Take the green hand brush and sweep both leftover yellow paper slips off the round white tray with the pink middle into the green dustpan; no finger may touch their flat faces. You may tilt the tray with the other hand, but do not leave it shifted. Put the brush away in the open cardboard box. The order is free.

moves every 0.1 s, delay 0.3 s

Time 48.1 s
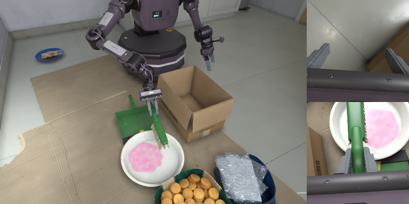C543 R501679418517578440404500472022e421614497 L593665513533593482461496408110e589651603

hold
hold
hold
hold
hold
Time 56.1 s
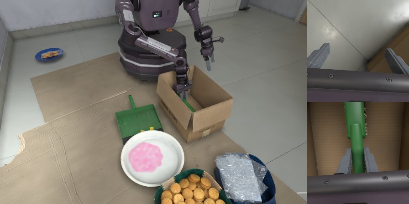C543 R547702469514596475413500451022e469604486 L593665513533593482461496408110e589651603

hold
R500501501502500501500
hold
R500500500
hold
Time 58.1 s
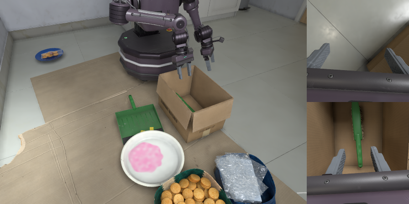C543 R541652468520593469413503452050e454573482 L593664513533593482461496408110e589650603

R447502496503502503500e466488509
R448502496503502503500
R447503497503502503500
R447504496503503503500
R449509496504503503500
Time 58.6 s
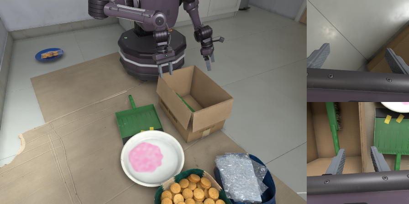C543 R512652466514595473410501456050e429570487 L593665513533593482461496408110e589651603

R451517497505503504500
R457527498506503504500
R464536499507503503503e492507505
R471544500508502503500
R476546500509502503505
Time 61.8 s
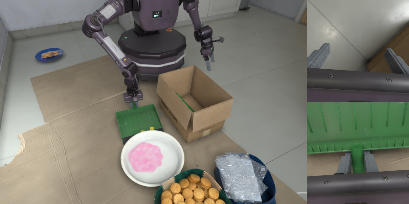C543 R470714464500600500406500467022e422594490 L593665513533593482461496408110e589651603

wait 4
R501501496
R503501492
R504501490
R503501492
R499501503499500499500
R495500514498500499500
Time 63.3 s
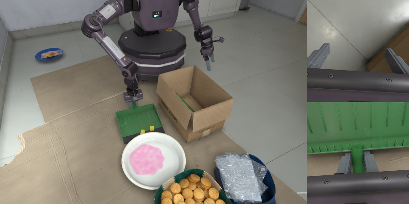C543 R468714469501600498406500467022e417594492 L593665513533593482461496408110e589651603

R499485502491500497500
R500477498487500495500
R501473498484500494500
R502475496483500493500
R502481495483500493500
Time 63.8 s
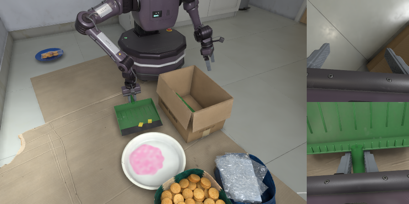C543 R466709474504599488406500467022e406591499 L593665513533593482461496408110e589651603

R502487494483500494500
R503491493482500494500
R503492492482500493500
R502491492483500493500e491505513 Le495502503
R502491492483500494500e496508508
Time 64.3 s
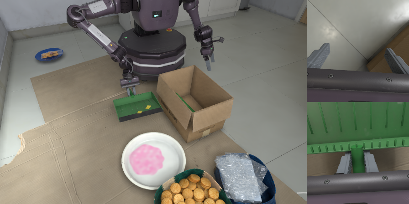C543 R468698472515589457406500467022e394589511 L593665513533593482461496408110e589651603

R502491492482501494500e501511501
R503490492482500493500e505514496
R502490493483500494500e508518494
R501492493486500495500
R501494495489501496500
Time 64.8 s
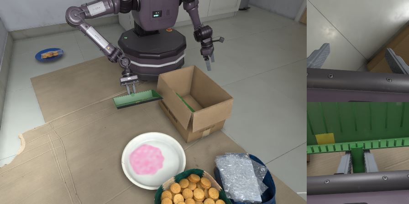C543 R469692468524569432406500467022e393594514 L593665513533593482461496408110e588651603

hold
R500499499498500499500
R497501502503498501500
R493503506507497503500
R490503508511496504500
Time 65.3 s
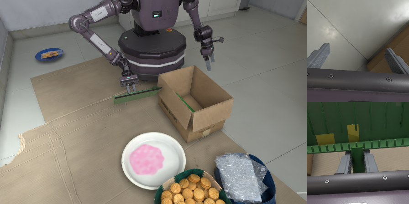C543 R469689466527554420406500467022e396600512 L593665513533593482461496408110e588651603

R488504511514495505500
R486505513515494506500
R486505513515494507500
R484504514515494507500
R482503516514493507500
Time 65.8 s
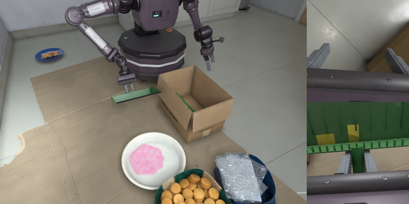C543 R465691470528571435408499460022e388588521 L593665513533593482461496408110e588651603

R477503518513491507500
R472503519511488507500
R469503520509487506500
R468503521508486506500
R468503521506486505500
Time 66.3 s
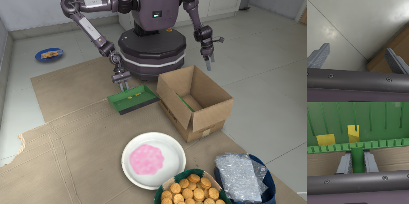C543 R454693479524589462416499446022e383582531 L593665513533593482461496408110e588651603

R470504520504487504500
R469504520503487504500
R468504519503486504500
R469504519502486503500
R470505519501487502500
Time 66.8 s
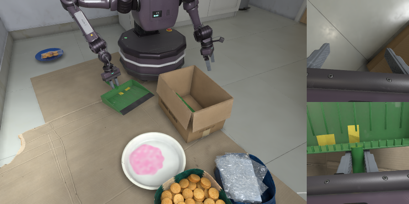C543 R437694490522596480433500425022e381575540 L593665513533593482461496408110e588651603

R469505519501487502500
R467507520501486502500e500490515
R464510522500484501500
R462514523500483501500
R464519522501484504500
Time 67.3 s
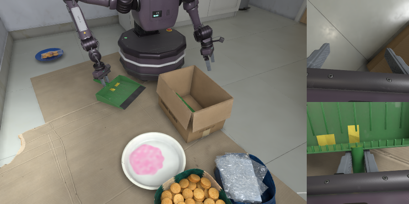C543 R420696501520597490456500410022e381569546 L593665513533593482461496408110e588651603

R470523518501487506500
R481527511502493507500
R491529504502498509500
R497523500502500510500
R498514501501500508500
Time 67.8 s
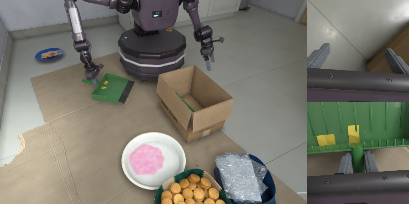C543 R401706512514599497483499401022e381571541 L593665513533593482461496408110e588651603

R498507501500500506500
hold
hold
R499502500500499501538
hold
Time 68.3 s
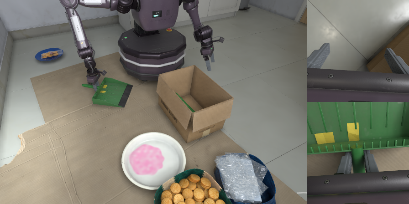C543 R400714513501600500484500401022e382576535 L593665513533593482461496408110e588651603

R500502500
R500502500
hold
hold
hold
hold
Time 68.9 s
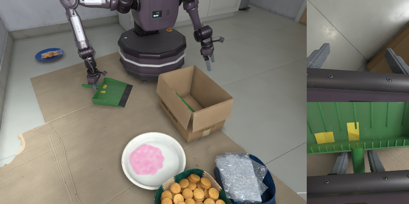C543 R400714513500600500484500401052e382576534 L593665513533593482461496408110e588651603

R500500500
R500491500
R499480500e496483524
R499467500e496475534
R500457500e499469539
R500452500e503467538
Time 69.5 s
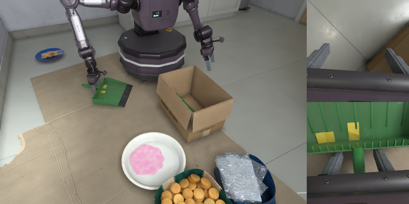C543 R400710513500600500485500401060e382573539 L593665513533593482461496408110e588651603

R499454500e505470538
R499464500
R500476500
R500489500
hold
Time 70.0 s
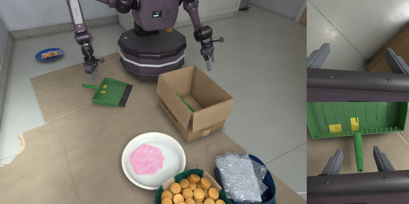C543 R400686513500600499485499401060e383559556 L593665513533593482461496408110e588651603

hold
hold
hold
hold
R499502500
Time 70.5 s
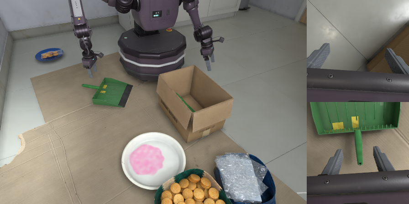C543 R400681513500600500485500401060e383557558 L593665513533593482461496408110e588651603

hold
hold
hold
hold
hold
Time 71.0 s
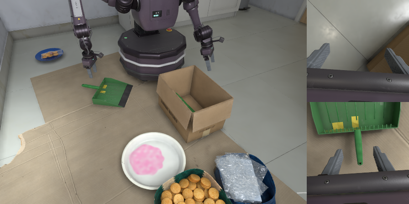C543 R400682513500600500485500401060e383557558 L593665513533593482461496408110e588651603

done
